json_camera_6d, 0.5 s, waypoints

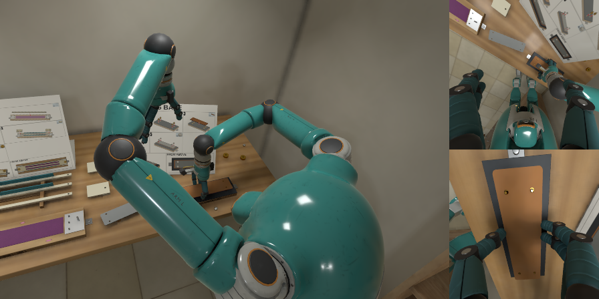R -98 156 1103, -11 73 67, -36 -66 66, 56, tips 0 -38 146, 12 34 146, -12 35 146. L -188 -70 822, -14 74 66, 60 -47 65, 126, tips 0 75 145, 12 -74 147, -12 -74 147. Base. Camera 1700, 14 -74 -66
{"right": {"position": [-0.098, 0.156, 1.103], "rotation": [-0.927, 0.167, -0.337, -0.358, -0.662, 0.658], "gripper": 0.056, "thumb": [0.000, -0.038, 0.146], "index": [0.012, 0.034, 0.146], "middle": [-0.012, 0.035, 0.146]}, "left": {"position": [-0.188, -0.070, 0.822], "rotation": [-0.790, -0.485, 0.375, 0.597, -0.473, 0.648], "gripper": 0.126, "thumb": [0.000, 0.075, 0.145], "index": [0.012, -0.074, 0.147], "middle": [-0.012, -0.074, 0.147]}, "base": [0.000, 0.000, 0.000]}

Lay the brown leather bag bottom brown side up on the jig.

{"right": {"position": [-0.097, 0.159, 1.106], "rotation": [-0.927, 0.167, -0.337, -0.359, -0.663, 0.658], "gripper": 0.041, "thumb": [0.000, -0.031, 0.145], "index": [0.012, 0.029, 0.146], "middle": [-0.012, 0.029, 0.146]}, "left": {"position": [-0.188, -0.070, 0.822], "rotation": [-0.790, -0.485, 0.375, 0.597, -0.473, 0.648], "gripper": 0.126, "thumb": [0.000, 0.075, 0.145], "index": [0.012, -0.074, 0.147], "middle": [-0.012, -0.074, 0.147]}, "base": [0.000, 0.000, 0.000]}
